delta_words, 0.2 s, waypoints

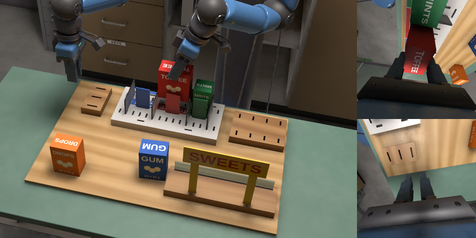R -246 924 1114, 0 100 0, -22 0 -98, 20. L 36 899 1123, -36 93 8, -22 0 -97, 49. Base. Camera 1078, 3 70 72, 100 -5 0

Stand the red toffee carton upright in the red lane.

R up 1 tipaway 0 L down 40 tipaway 0 close 3 B500500500
